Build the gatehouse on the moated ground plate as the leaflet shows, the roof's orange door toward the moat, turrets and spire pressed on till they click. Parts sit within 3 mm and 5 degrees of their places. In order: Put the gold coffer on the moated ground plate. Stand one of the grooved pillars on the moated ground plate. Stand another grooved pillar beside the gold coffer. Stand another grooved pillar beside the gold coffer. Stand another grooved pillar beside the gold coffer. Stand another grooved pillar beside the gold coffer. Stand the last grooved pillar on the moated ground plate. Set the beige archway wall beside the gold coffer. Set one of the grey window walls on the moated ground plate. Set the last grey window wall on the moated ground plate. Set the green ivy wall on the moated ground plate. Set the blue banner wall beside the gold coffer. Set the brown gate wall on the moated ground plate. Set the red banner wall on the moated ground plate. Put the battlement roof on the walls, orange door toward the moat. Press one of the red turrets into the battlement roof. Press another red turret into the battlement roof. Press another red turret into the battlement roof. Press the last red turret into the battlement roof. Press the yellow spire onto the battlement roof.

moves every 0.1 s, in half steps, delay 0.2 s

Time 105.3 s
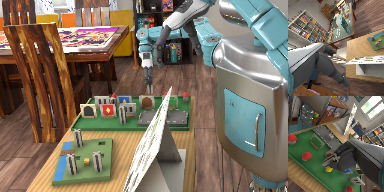C523 R493650646499600500495500400021t515530624i521565625m504566625e556594648 L517565457500600500590500545096t515512623i521394624m504394625e572557417

R449482377
R449492375495498502500
R449498375494498504500
R447500377494498504500
R447500377494498504500
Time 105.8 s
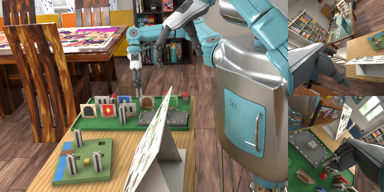C523 R480643614498600497497497400021t515530624i521565625m504566625e550593648 L517565457500600500590500545096t515512623i521394624m504394625e572557417

R448502375
R449502375496498505500
R449500375496498505500
R448500375494498504500
R448502375494498504500
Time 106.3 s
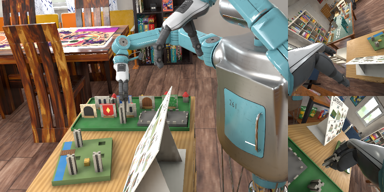C523 R467643581495600494499494400021t515530624i521565625m504566625e531596643 L517565457500600500590500545096t515512623i521394624m504394625e572557417

R447502377
R447506377497500503500e415516429
R449512377496498505500
R453528389496498505500
R461546407
